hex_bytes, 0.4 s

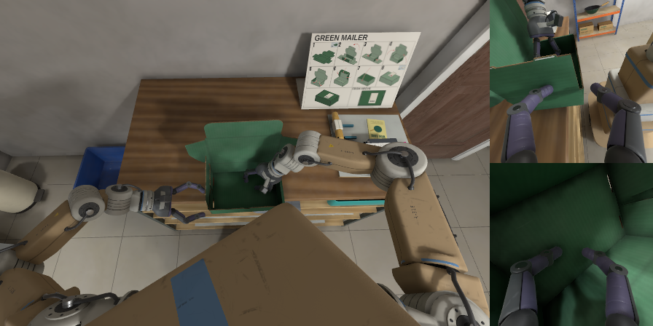R 32 784 278, -47 88 -3, -79 -40 46, 31, tips 0 -23 145, 0 25 146. L -138 699 185, 88 47 9, 3 14 -99, 60, tips 0 39 146, 0 -38 146. Base. Camera 810, 0 91 42, 100 0 0

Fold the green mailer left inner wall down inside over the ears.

8008008008008008009188008008008008008008497EF8ED5AE5AAC6085A800800800800800800800800800
